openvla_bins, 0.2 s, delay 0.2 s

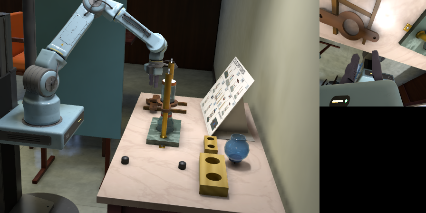R -20 -102 1909, -4 94 34, 51 31 -80, 33. Camera 702, 7 -94 -35

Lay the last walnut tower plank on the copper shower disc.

134 140 140 129 126 129 115
